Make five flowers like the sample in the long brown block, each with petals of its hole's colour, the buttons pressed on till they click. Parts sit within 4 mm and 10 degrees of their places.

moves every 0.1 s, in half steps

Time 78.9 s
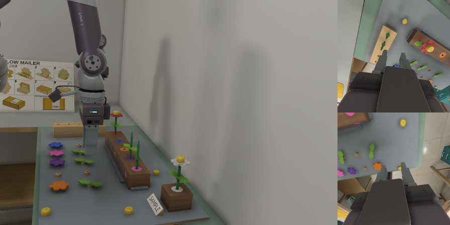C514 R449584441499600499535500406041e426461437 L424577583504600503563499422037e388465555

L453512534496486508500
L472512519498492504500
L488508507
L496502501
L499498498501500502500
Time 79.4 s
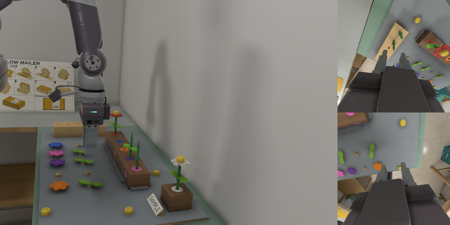C514 R449584441499600499535500406041e426461437 L417580589501600500568500427037e386467559

L499498498
hold
L497500500500500500487
L497512500
L499528498
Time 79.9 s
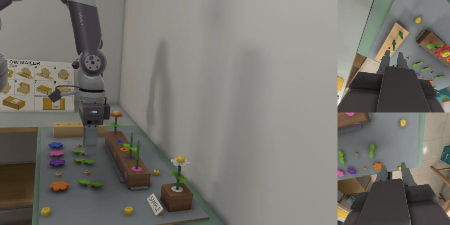C514 R449584441499600499535500406041e426461437 L417581589500600500568500427024e386468560

L499542498
L499550498
L499554498
L499552498
L499542498
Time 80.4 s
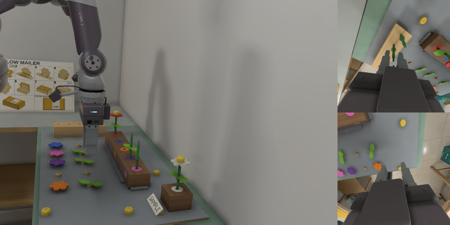C514 R449584441499600499535500406041e426461437 L417595589500600500569500427024e390479563

L499530498
L499516498
hold
L496498498
hold
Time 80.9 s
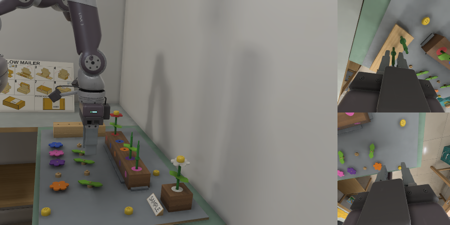C514 R449584441499600499535500406041e426461437 L417600589500600500568500427024e391482564

L499498498500500500476
hold
hold
hold
L497496500
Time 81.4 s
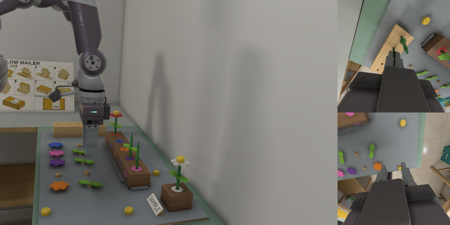C514 R449584441499600499535500406041e426461437 L417600589500600500568500427007e391482564

L497480500
L499456498
L499426498
L501406494
L516404478500506500500
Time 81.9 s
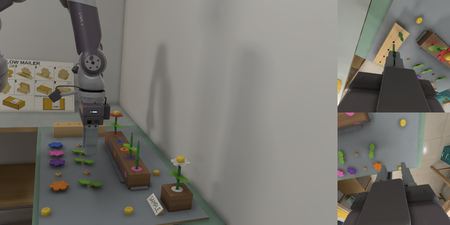C514 R449584441499600499535500406041e426461437 L418582588501600501568500427007e387471560

L532410460500514500500
L548428441498520501500
L558444428498522501500
L566458422498524501500
L568470418497526500500
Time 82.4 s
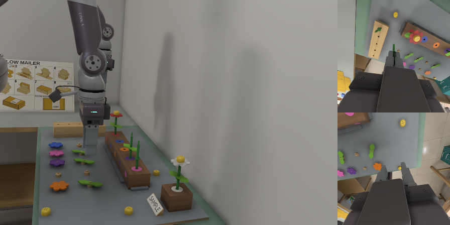C514 R449584441499600499535500406041e426461437 L433566570499600501552501415007e390460546

L568484415499528498500
L567498416499528498500
L566516419499528498500
L566532422499526498500
L556554429499522498500
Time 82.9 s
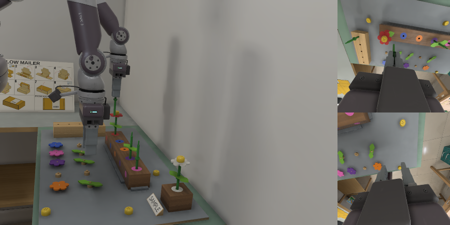C514 R449584441499600499535500406041e426461437 L451570548500600501530501404007e400465535

L546572442499518498500
L531578461499514498500
L516572478
L506554491500504497500
L498534497
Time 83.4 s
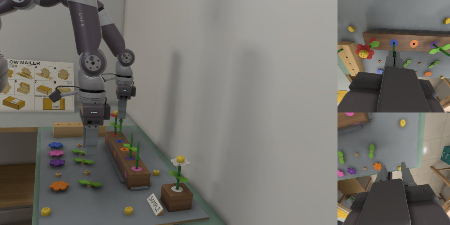C514 R449584441499600499535500406041e426461437 L458588541500600500521500402007e410480531

L497516500
hold
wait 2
L497500500
hold
hold
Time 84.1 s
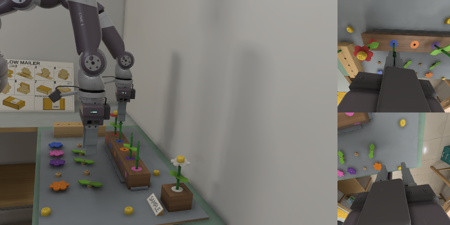C514 R449584441499600499535500406041e426461437 L458590541500600500521500402007e410482531

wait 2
L497500500
L497504500
L498508501
L498508501
L497508500
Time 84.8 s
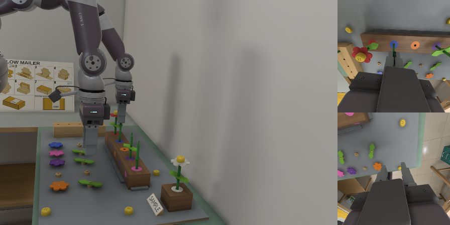C514 R449584441499600499535500406041e426461437 L458592541500600500521500402007e411483531

L499508498
L499508498
L498508501
L497508500
L497508500
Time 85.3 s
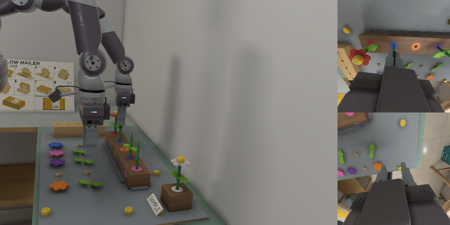C514 R449584441499600499535500406041e426461437 L458595541500600500521500402007e411486531

L497508500
L498508501
L498508501
L497508500
L497508500
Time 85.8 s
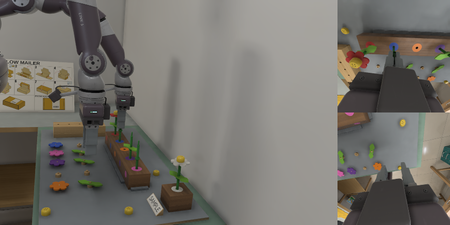C514 R449584441499600499535500406041e426461437 L458597541500600500521500402007e412488531

L497508500
L498508501
L498504501
L497500500
hold
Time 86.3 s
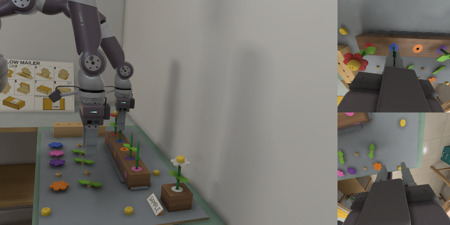C514 R449584441499600499535500406041e426461437 L458599541500600500521500402007e412489531

hold
hold
L498498501500500500532
hold
hold
hold
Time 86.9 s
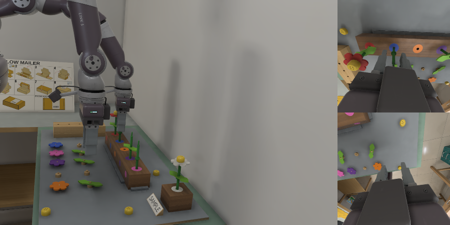C514 R449584441499600499535500406041e426461437 L458599541500600500521500402039e412489531

L499488498
L499470498
L497450500
L496438501
L484452495500504500500
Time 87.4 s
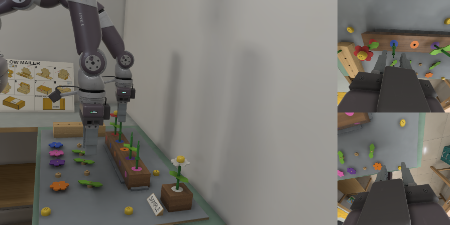C514 R449584441499600499535500406041e426461437 L457588541501600500520500402039e410482531

L462490486500512500500
L440528478500518500500
L427550473498522501500
L418562469498524501500
L417564470500526500500
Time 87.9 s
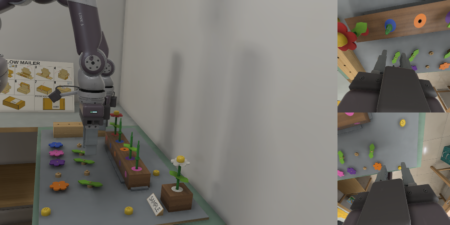C514 R449584441499600499535500406041e426461437 L439600534500600500501500400039e407480528

L421562472500524500500
L427560473500522500500
L443548478500518500500
L461532485500512500500
L477516493500506500500
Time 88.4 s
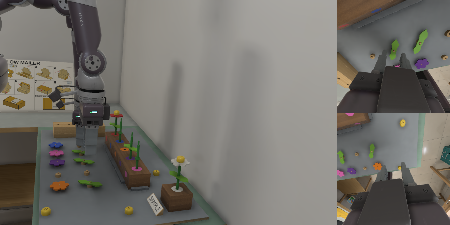C514 R449584441499600499535500406041e426461437 L424613528501600500484500401039e408487526

hold
L497500500
hold
hold
L498508501
L498518501
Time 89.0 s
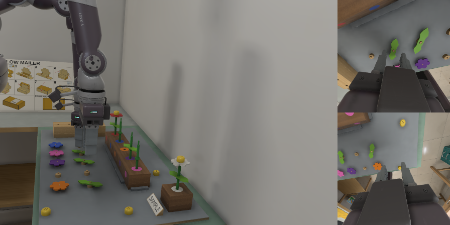C514 R449584441499600499535500406041e426461437 L424614528500600500484500401039e409489526

Re499500498 L498526501e521524504
L497530500
L497530500
L500522500
L497510500
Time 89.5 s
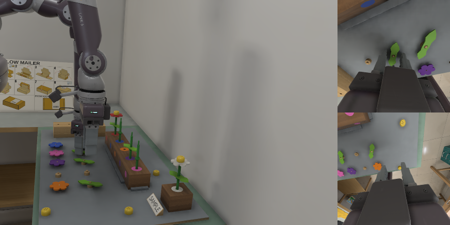C514 R449584441499600499535500406041e426461437 L424622528500600500484500401039e412496526

L497502500
hold
hold
L497498500500500500461
hold
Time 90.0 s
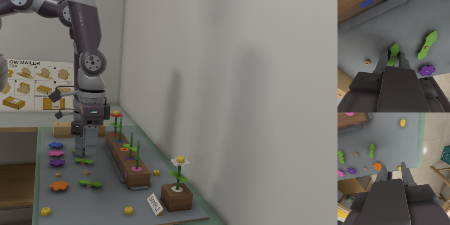C514 R449584441499600499535500406041e426461437 L424622528500600500484500401020e412496526

hold
hold
L497490500
L499476498
L504452502500504500500
